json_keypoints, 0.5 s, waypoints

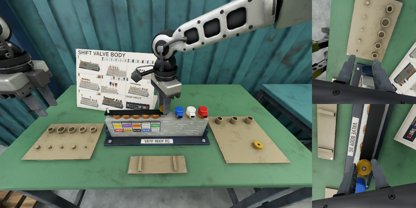R 443 -82 154, 0 0 -100, 95 31 0, 29. L 435 274 204, 1 1 -100, 99 -12 1, 36. Base. Head -8 40. Camera 123 -11 442, 76 -10 -64, -13 -99 0
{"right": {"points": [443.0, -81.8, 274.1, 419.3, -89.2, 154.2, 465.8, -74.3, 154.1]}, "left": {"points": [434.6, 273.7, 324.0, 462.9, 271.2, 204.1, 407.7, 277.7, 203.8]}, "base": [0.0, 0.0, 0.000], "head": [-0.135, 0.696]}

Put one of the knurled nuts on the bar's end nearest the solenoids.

{"right": {"points": [444.8, -82.2, 271.2, 414.6, -91.6, 151.3, 474.1, -72.7, 151.1]}, "left": {"points": [435.6, 273.7, 323.5, 463.7, 271.2, 203.6, 408.5, 277.7, 203.4]}}
